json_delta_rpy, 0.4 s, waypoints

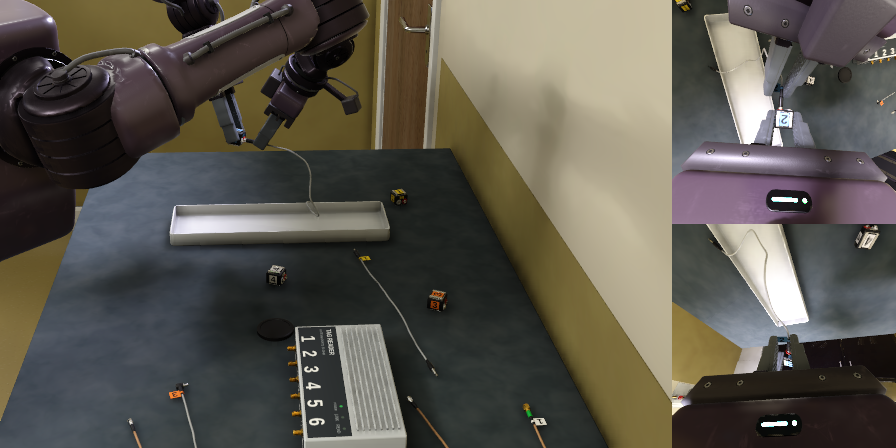R 579 22 196, -14 52 -84, -87 -47 -14, 17. L 549 59 201, 1 -40 -91, -87 -45 19, 24. Base. Camera -409 -957 734, 69 57 -45, 65 -76 2

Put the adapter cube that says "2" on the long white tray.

{"right": {"position": {"x": 0.9, "y": -0.4, "z": 0.2}, "rotation": {"roll": 0.0, "pitch": 0.0, "yaw": -0.1}, "grip": 0.27}, "left": {"position": {"x": -0.1, "y": 0.4, "z": 0.3}, "grip": 0.00}, "base": {"forward": 0.1, "left": 0.0, "turn_left": 0.0}}
